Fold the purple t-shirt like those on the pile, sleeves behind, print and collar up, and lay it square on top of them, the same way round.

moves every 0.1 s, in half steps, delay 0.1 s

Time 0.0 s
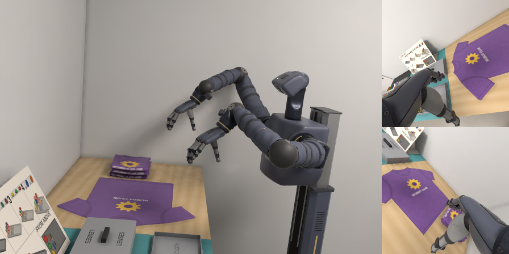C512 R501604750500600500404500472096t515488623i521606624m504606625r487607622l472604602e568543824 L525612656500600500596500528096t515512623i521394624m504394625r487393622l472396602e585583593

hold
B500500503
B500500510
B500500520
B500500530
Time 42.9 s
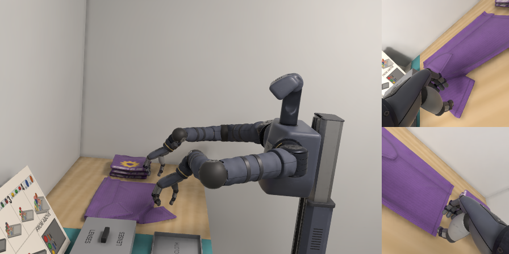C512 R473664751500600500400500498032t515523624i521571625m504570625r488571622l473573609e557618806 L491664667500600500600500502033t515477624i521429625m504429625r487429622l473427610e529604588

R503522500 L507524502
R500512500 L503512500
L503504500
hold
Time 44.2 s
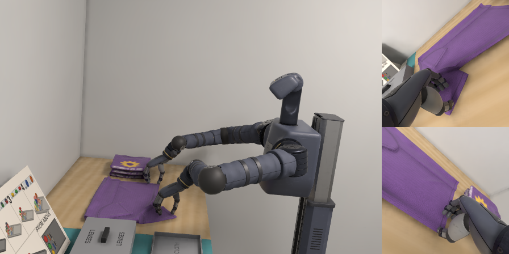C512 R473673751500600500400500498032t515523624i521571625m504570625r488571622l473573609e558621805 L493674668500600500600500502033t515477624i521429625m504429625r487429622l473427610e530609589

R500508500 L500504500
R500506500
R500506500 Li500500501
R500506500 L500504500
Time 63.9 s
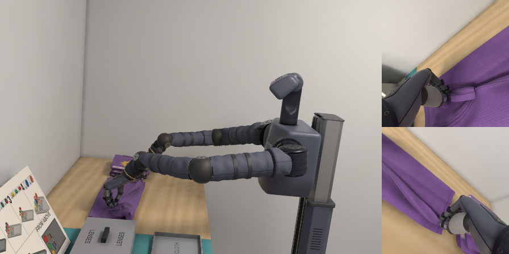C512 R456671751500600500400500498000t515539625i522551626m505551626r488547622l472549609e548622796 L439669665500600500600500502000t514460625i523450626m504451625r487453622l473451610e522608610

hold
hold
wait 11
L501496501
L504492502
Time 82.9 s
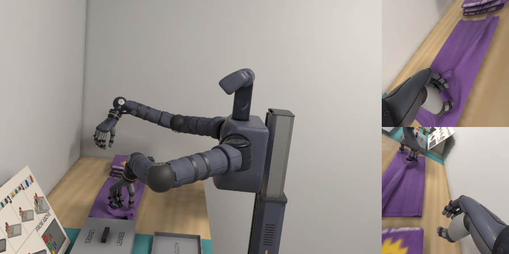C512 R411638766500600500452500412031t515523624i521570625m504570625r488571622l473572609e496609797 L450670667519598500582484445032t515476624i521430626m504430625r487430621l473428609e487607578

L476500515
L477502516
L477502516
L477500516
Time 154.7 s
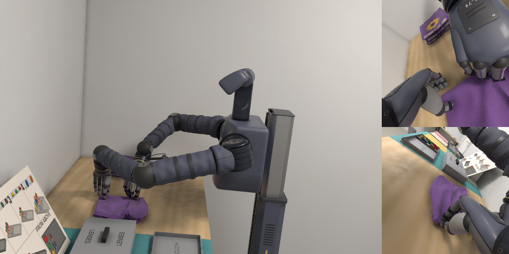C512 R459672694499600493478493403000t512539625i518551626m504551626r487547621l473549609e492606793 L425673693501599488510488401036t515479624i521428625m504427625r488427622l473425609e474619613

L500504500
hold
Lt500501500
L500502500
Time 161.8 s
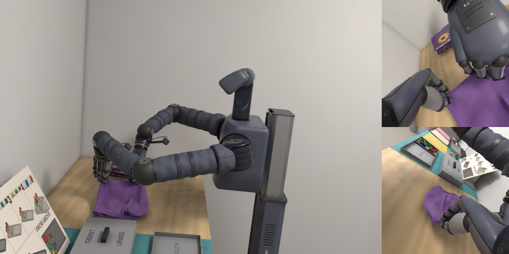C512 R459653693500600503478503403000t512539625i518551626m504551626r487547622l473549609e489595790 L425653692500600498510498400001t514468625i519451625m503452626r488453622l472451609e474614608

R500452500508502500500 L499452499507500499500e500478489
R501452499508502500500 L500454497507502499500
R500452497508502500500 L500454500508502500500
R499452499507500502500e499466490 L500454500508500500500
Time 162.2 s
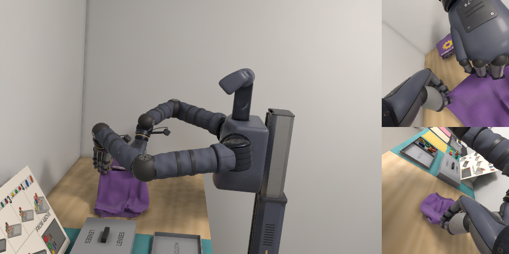C512 R459642693500600509476509403000t512539625i518551626m504551626r487547622l473549609e488588788 L425643692500600504509504400001t514468625i519451625m503452626r488453622l472451609e473610606

R500454500506500500500e500464489 L500454500506500500500
R500454503507500499500 L500454503506502500500
R500454506508502500500 L498452507507502499500
R500452508507502502500 L498452510508500500500
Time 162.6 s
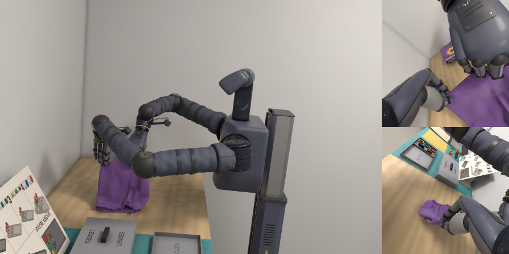C512 R459632694500599515476514404000t512539625i518551626m504551626r487547622l473549609e488581786 L425633692500600509508509401001t514468625i519451625m503452626r488453622l472451609e473607606

R498452510506500500500 L498454513507500502500
R498454513507500499500 L500454514506502500500
R500454514508500500500 L498454516506502500500
R498456516507502502500 L497454517506500500500
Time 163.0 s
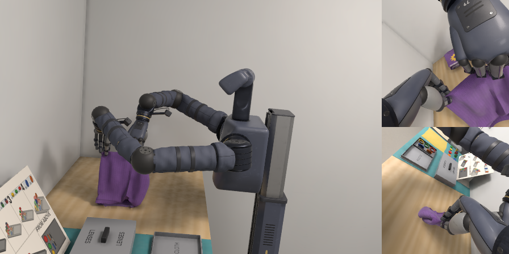C512 R458622697500598520475519405000t512539625i518552626m504551626r487547622l473549609e489576785 L424623695500599514507514401001t514468625i519451625m503452626r488453622l472451609e472604608

R500456517506502500500t505523491 L498456518506500500500
R498458518506500500500e511472500 L500460520507500502500
R498460518506500500500e510474499 L500460520507500502500
R500464520507500499500 L498462521506500500500
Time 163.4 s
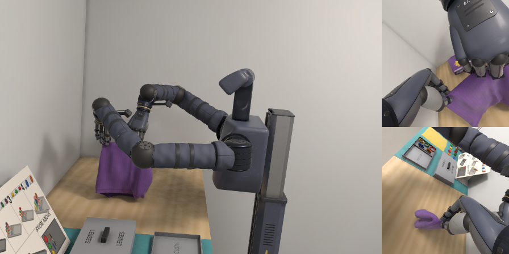C512 R458613700499597524475523406000t512539625i518551626m504551626r487547622l473549609e491571785 L424614700499598519507519402001t514468625i519451625m503452626r488453622l472451609e471600611

R498464521506500500500 L498466524506500500500
R497466525506500500500e507492504 L498468527506500500500e497478520
R498468530506500500500e513486507 L499466528506500500500
R499470531506500500500 L498468530506500500500
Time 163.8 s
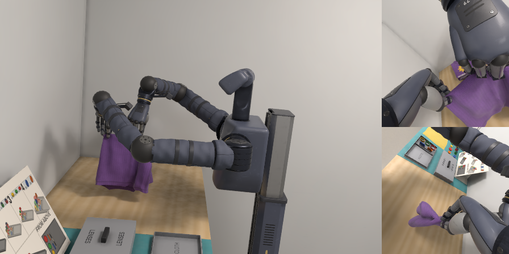C512 R458605706499596528475527407000t512539625i518552626m504551626r487547622l473549609e493568786 L423606705500597523507523403001t514468625i519451625m503452626r488453622l472451609e470596616

R501470533 L499470534
R498472532503500500500 L499474534503500500500
R498478532504500499500 L498476532504500502500
R498480530504500499500 L498480530
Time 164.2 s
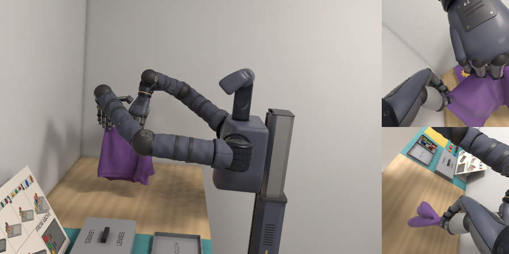C512 R457599713499595530475529408000t512539625i518552626m504551626r487547622l473549609e496565789 L423600712500597525507525404001t514468625i519451625m503452626r488453622l472451609e470592622

R499482525503500500500 L498482524503498500500
R499484523503502500500 L499486523503500500500
R498488521503500500500 L500488520503500500500
R500490517 L501490518
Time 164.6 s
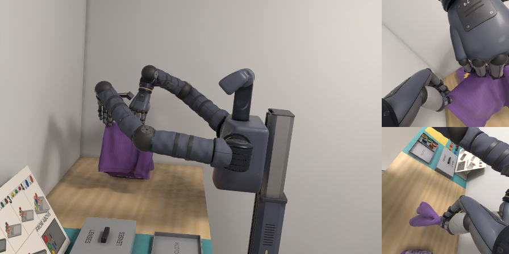C512 R457596718500595533474531409000t512539625i518552626m504551626r487547622l473549609e498565791 L423597718500596527507527404001t514468625i519451625m503452626r488453622l472451609e470590628

R500494514503500500500 L498492513
R501494510 L500496511
R500496506 L500496506
L500498503503500500500
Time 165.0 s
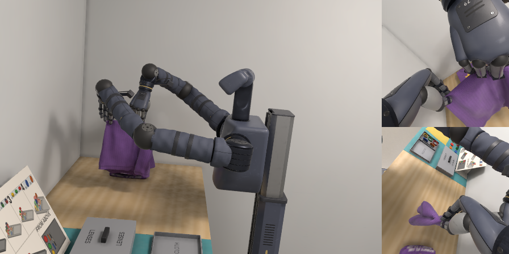C512 R457594721500594534474533409000t512539625i518552626m504551626r487547622l473549609e499565792 L423595721500596528507528404001t514468625i519451625m503452626r488453622l472451609e470588631

hold
R500500500 L499500499500500500500
hold
hold
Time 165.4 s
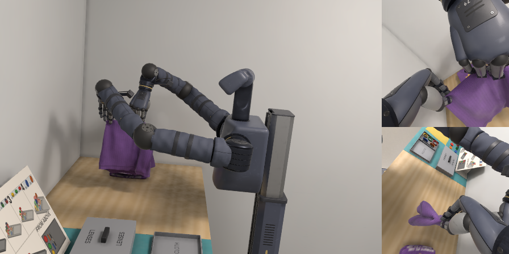C512 R457594722500594534474533409000t512539625i518552626m504551626r487547622l473549609e499565792 L422595721500596529507528404001t514468625i519451625m503452626r488453622l472451609e470588631

L503500500
hold
hold
hold
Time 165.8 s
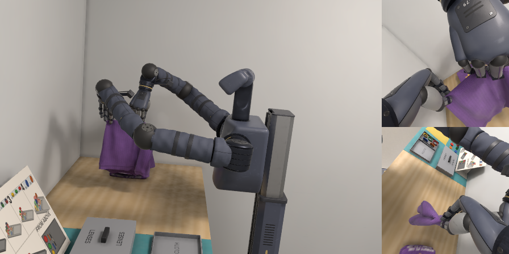C512 R457594722500594534474533409000t512539625i518552626m504551626r487547622l473549609e499565792 L423595721500596528507528404001t514468625i519451625m503452626r488453622l472451609e470589631

hold
hold
hold
hold
hold
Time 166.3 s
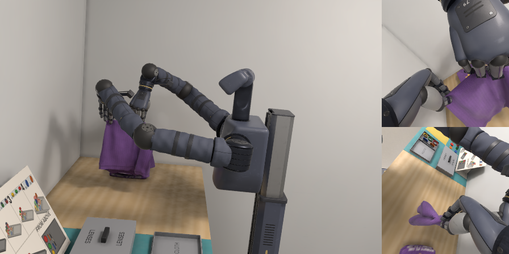C512 R457594722500594534474533409000t512539625i518552626m504551626r487547622l473549609e499565792 L423595721500596528507528404001t514468625i519451625m503452626r488453622l472451609e470589631

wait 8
R500500497 L500500497
R500500494 L500500494
R502500490499500501500 L500500489
R502502484497500500500e499494496 L500500483497500500500
R502504476497500500500 L501502477
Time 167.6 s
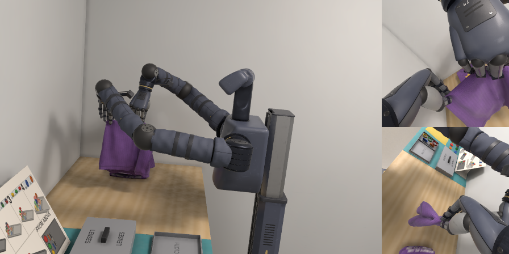C512 R457595720499594533474531409000t512539625i518552626m504551626r487547622l473549609e499564791 L423595719500596528507528404001t514468625i519451625m503452626r488453622l472451609e470589629

R502504470497500500500 L502502473497500500500
R502504465497500500500 L502504465497500500500
R502504462494500500500 L501504460494500500500
R502506456494500500500 L502504456494500500500e504496463
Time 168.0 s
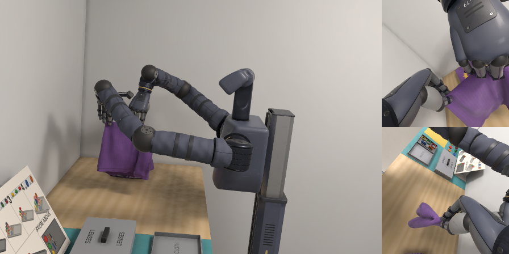C512 R457596712500595530474529408000t512539625i518552626m504551626r487547622l473549609e496564788 L423596712500597525507525403001t514468625i519451625m503452626r488453622l472451609e470590624

R503506451494500500500 L503504451494500500500
R503506445493500501500 L503504442493500498500
R501508438492500500500e484492469 L501506438492500500500
R503510434492500500500 L503508434492500500500
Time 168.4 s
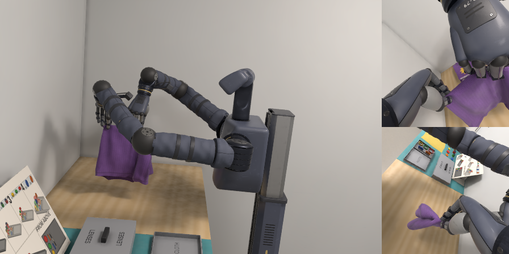C512 R457597700500597525475524406000t512539625i518551626m504551626r487547622l473549609e492563782 L423597700499598520507520402001t514468625i519451625m503452626r488453622l472451609e471590615

R503508431492502500500 L503508431492500500500
R503508428492500500500 L502506429492500500500
R503508428490500501500 L503506428492500500500
R503508428490500501500 L503508428490500498500
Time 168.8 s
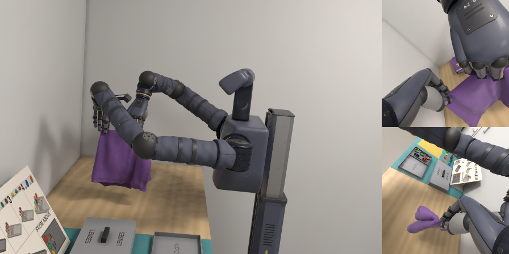C512 R458599685500598519474519405000t512539625i518551626m504551626r487547622l473549609e487563772 L424599684499599514507514401001t514468625i519451625m503452626r488453622l472451609e473591605

R503508428490500501500e483496456 L503508428490500498500e514494459
R503508428490500498500e484496454 L502506429490500498500
R504508429490500498500e486500453 L503506428489502500500
R504508429490500501500 L503508428490502501500
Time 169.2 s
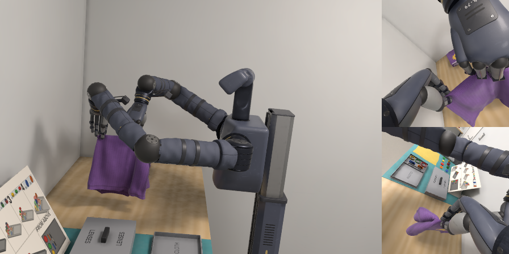C512 R458601671500599513474513404000t512539625i518551626m504551626r487547622l473549609e484562765 L424601670500600508507508401001t514468625i519451625m503452626r488453622l472451609e475591598

R502508429490500501500 L502508429492500500500
R502508429489500500500 L502508429490500498500
R502510429489500500500 L502508429490500498500
R503510434490500501500e493500452 L500510434492500500500
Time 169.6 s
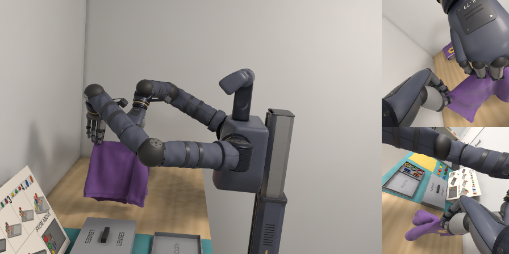C512 R458603655500600506474506404000t512539625i518551626m504551626r487547622l473549609e481564754 L424603654500600501507501400001t514468625i519451625m503452626r488453622l472451609e479591591

R504510438492500500500 L501510438492500500500
R503510445493500501500 L504512444492500500500
R503514451494500500500 L503512451493500498500e516496476
R501514455494500500500 L501512458494500500500
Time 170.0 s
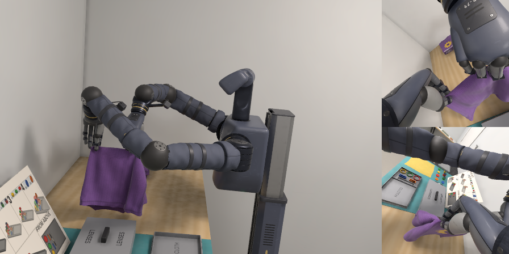C512 R459605642500600501474501403000t512539625i518551626m504551626r487547622l473549609e479565744 L425605641500600495507495400001t514468625i519451625m503452626r488453622l472451609e482592584

R501512460494500500500 L501510460494500500500
R502510468494500500500 L501510466494500500500
R501508475 L501510472
R502508479497500500500 L502508479497500500500
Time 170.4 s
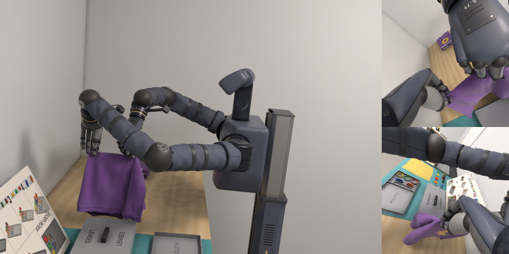C512 R459608634500600497474498403000t512539625i518551626m504551626r487547622l473549609e478567737 L424608633500600492507492401001t515468625i519451625m503452626r488453622l472451609e485592580

R500506483 L500506483497500500500
R500504489499500501500 L500504489
R502502493499500501500 L500502494
hold
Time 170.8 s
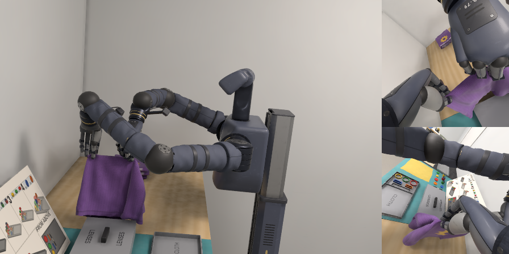C512 R459609630500600496474496403000t512539625i518551626m504551626r487547622l473549609e478569734 L425609629500600491507491401001t515468625i519451625m503452626r488453622l472451609e486593579

hold
hold
hold
hold
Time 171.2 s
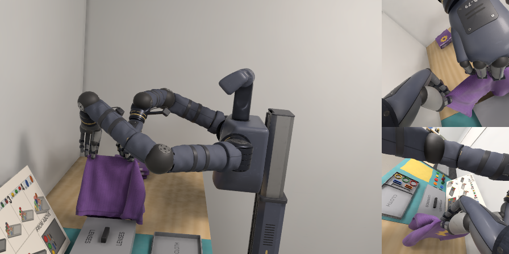C512 R459609630500600496474496403000t512539625i518551626m504551626r487547622l473549609e478569734 L425609629500600490507490401001t515468625i519451625m503452626r488453622l472451609e486593579

hold
hold
hold
hold
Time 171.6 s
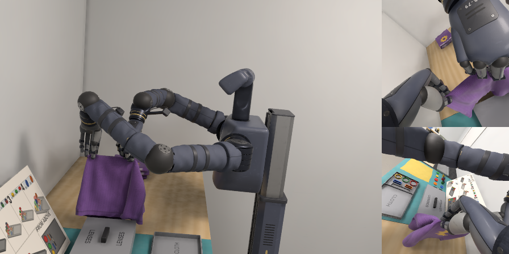C512 R459609630500600496474496403000t512539625i518551626m504551626r487547622l473549609e478569734 L425609629500600490507490401001t515468625i519451625m503452626r488453622l472451609e486593579

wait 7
R501502501 L501502501
R501504504 L500504503
R500508508 L500508506
R500512511 L500512511
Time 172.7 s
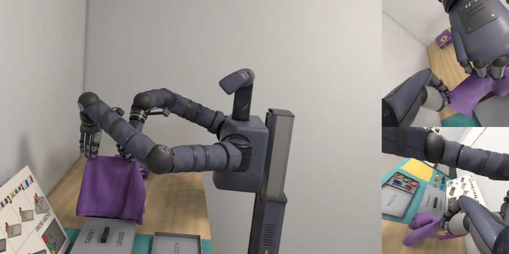C512 R459610631500600496474496403000t512539625i518551626m504551626r487547622l473549609e478569735 L425610630500600491507491401001t515468625i519451625m503452626r488453622l472451609e486593579

R498516516499502499500 L500516517
R500516520e498502524 L499516523
R499516528e499500531 L499516528497500500500
R501514535 L499514534
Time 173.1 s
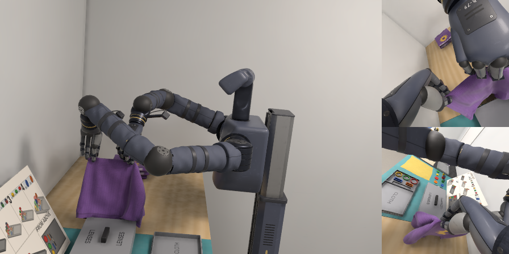C512 R459613634500600495474496404000t512539625i518551626m504551626r487547622l473549609e477570738 L424613633500600490507490401001t515468625i519451625m503452626r488453622l472451609e485594579

R499514540497500500500 L499514540
R499514542 L499514542
R500516541 L500516541497500500500
R501518538 L501518538
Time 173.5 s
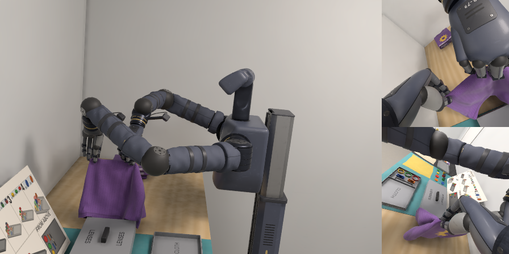C512 R458617643500600494474494404000t512539625i518551626m504551626r487547622l473549609e477571747 L424617642500599489507489401001t515468625i519451625m503452626r488453622l472451609e483596583

R501520535499500499500 L501520535
R499524534497500500500e502510537 L499524534
R498528532 L499528534
R498528532 L498528532499500501500
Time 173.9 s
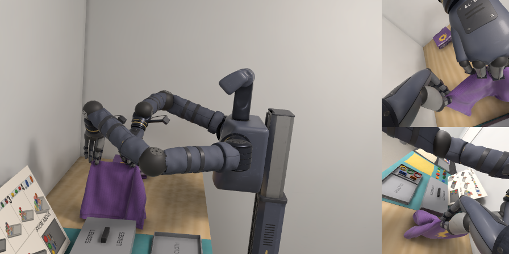C512 R458621650500600493474493404000t512539625i518551626m504551626r487547622l473549609e477574755 L424622649500599488507488401001t515468625i519451625m503452626r488453622l472451609e481598586

R501528533 L499528531
R499530531 L499528531e493506513
R499530531499500499500 L501530530499500499500
R501530530 L499528531
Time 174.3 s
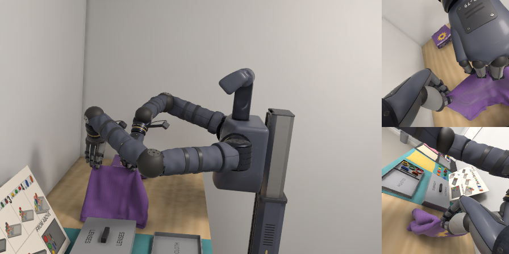C512 R458628657500600492474493404000t512539625i518551626m504551626r487547622l473549609e478577762 L424628656500599487507487401001t515468625i519451625m503452626r488453622l472451609e479600589

R499528531 L499530531
R499528531499500501500 L499528531
R501530530 L501530530499500501500
R501530530e508512526 L501530530
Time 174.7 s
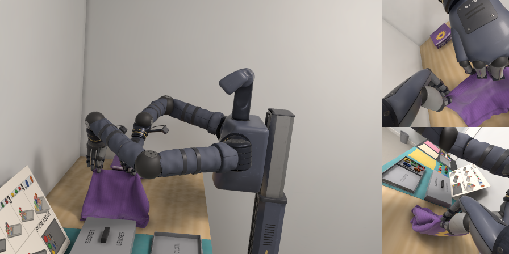C512 R458634663500600491474491404000t512539625i518551626m504551626r487547622l473549609e479582768 L424634663501599486507486401001t515468625i519451625m503452626r488453622l472451609e477602593

R499530528e508512526 L499530528
R499532528e508516526 L499530528
R499532528e508520526 L499530528
R501530530e509520527 L501532530
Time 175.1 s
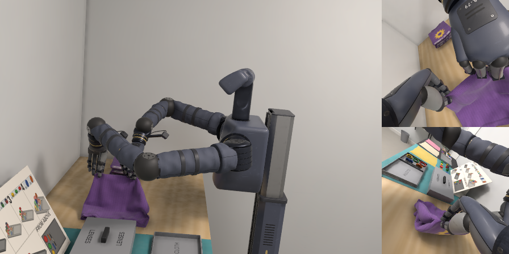C512 R458641670500600491474491404000t512539625i518551626m504551626r487547622l473549609e481585774 L424641669500599486507486401001t515468625i519451625m503452626r488453622l472451609e476605597

R501530530499500499500e509520524 L499530528
R498532530e511518526 L499530528
R499532528 L499532528
R501532530 L499532528499500501500
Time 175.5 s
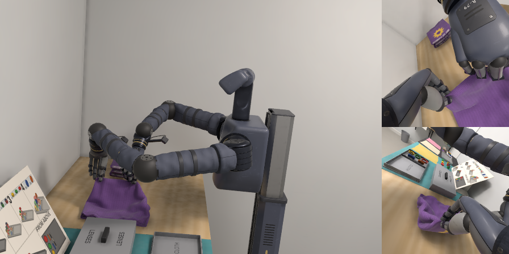C512 R458648676500600490473491404000t512539625i518551626m504551626r487547622l473549609e483589780 L424648675500599486507486401001t515468625i519451625m503452626r488453622l472451609e475608601

R501530530 L501530530
R501530530 L499530531
R499530528 L499530531
R498530530 L499530528
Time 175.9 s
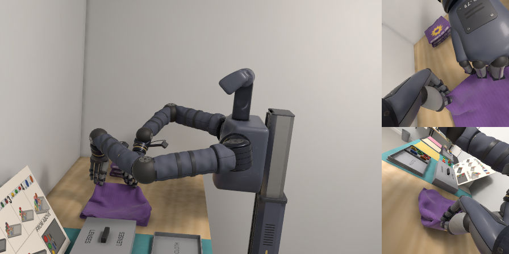C512 R458655683500600490474491404000t512539625i518551626m504551626r487547622l473549609e486594786 L423655683500599485507485401001t515468625i519451625m503452626r488453622l472451609e474612607

R499530531 L499530528
R499528531 L499528531
R499528531 L501528533500500500500e494506528
R499528531 L499528531
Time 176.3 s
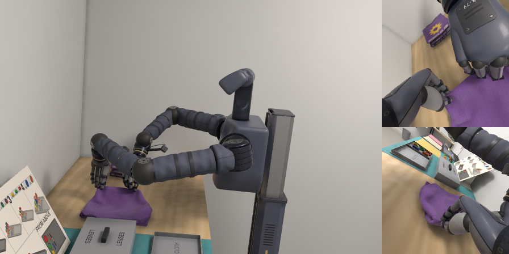C512 R458661689500600490474491404000t512539625i518551626m504551626r487547622l473549609e489597789 L423661688500599485507485401001t515468625i519451625m503452626r488453622l472451609e473615611

R501528530e514508517 L499526528
R499526528 L499526528
R499524525 L499524525
R499522523 L499522523
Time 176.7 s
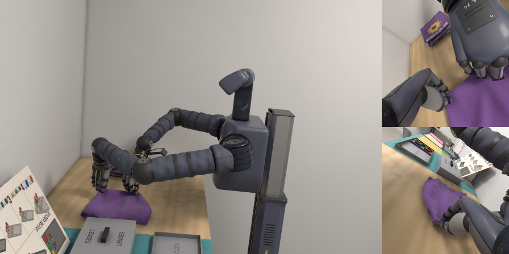C512 R457667695500600490474491404000t512539625i518551626m504551626r487547622l473549609e492600793 L423667695500599485507485401001t515468625i519451625m503452626r488453622l472451609e472616617

R500516520 L500516520
R500512514 L500512514
R500508508 L500508508
R500504506 L501504504
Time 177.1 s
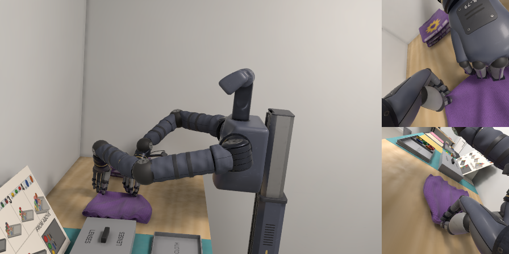C512 R457670699500600490474491404000t512539625i518551626m504551626r487547622l473549609e494602796 L423670698500599485507485401001t515468625i519451625m503452626r488453622l472451609e472618621

R500502503 L500502503
hold
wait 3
R501498501t505520492i502488495m500495496r500502500l499502501 L501498501t502479493i501510496m501504497r500498500l499498500
R501498504t504506497i503499499m500505499r500511501l498510502 L501498504t501491496i502498499m501494499r500493500l499493501
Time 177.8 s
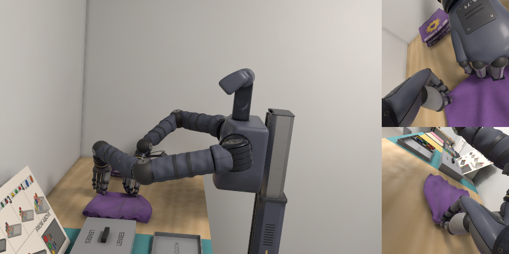C512 R457671699500600490474491404000t512539625i518551626m504551626r487547622l473549609e495602796 L423671699500599485507485401001t515468625i519451625m503452626r488453622l472451609e472619622

R500498506t503491499i503514500m500517501r500515501l498517501 Lt501503499i502485501m500485500r499482501l499482501
R501500504500498500500t502484500i500518500m500514500r500516500l500518500 L501498504t500509500i501482501m500482501r500480501l500479500
R501500504t501482500i500518499m500512499r501510499 L500498506t500511501i501483500m501486499r500487500l501485500
Rt500489501i500509500m500506499r501508499l501507499 Li500489499m501490499r501492499l501493499
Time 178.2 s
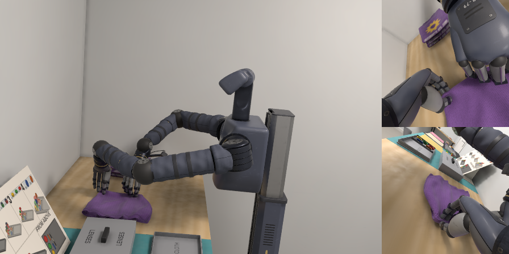C512 R458670700501600490474491404020t515530624i521565626m504565626r487563622l471566610e495603797 L423670700500599485507485401021t515472624i521436626m503436626r487435623l471433610e472618623

R498498504t500497500r500506500l501505499 L500498503t500503500i500496499r500496499l501497499
R500498506 L500498503i500499500m500498500
Ri500499500 L500500503t500499500
Rr500501500
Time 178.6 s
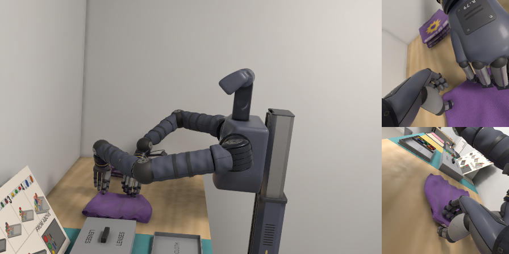C512 R457670701500600490474491404032t515523624i521571626m504570625r487569622l472572609e496603798 L423670701500599485507485401032t515477625i521430625m504430625r487430622l473428609e472618623

hold
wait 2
R500494500 L500494500501500499500
R500488500501500501500 L500486500
R500476500 L500476500503500500500
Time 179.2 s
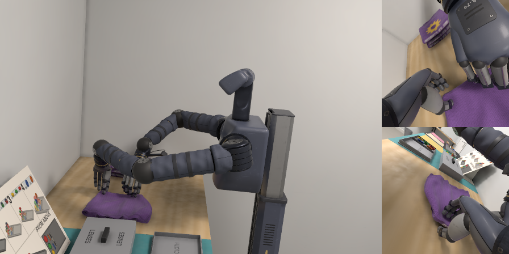C512 R457670701501600490474491404031t515524624i521570626m504570625r487570622l472573609e496602798 L423670701500599485507485401031t515476625i521430625m504430625r487430622l473428609e472618623

R500468500503500500500 L500466500506500500500
R499462499504500502500 L500460500507498499500
R500462494504500502500 L499462496506498500500
R500464480503500500500e488474484 L500468480506498500500
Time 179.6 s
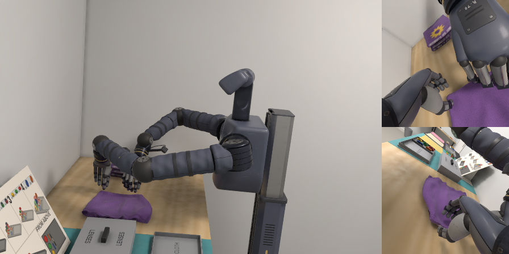C512 R457664702500600492474493404031t515524624i521570626m504570625r487570622l472573609e496599798 L423663701501599489507489401031t515476625i521430625m504430625r487430622l473428609e472616622

R504470463503500500500e477474473 L501470463
R504476444503500500500e467476460 L500476445503498500500e507490446
R506480434503500500500e460480450 L502480432504498499500e511494437
R503482428503500500500e459480442 L500480428506498500500e514496437
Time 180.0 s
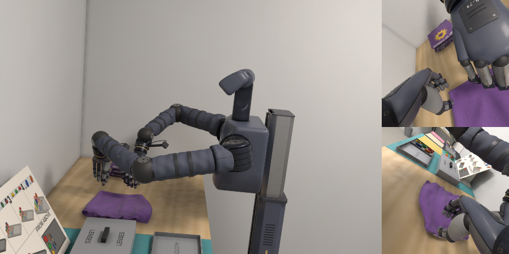C512 R458657695500600495474495404031t515524624i521570626m504570625r487570622l472573609e491594793 L423657694501600492509492401031t515476625i521430625m504430625r487430622l473428609e472615614

R506488428e462486440 L503490428503498500500e518502438
R506492431503500500500 L502494432503496500500e520502442
R504498438 L503500436504496499500
R504502441 L501502441504496499500
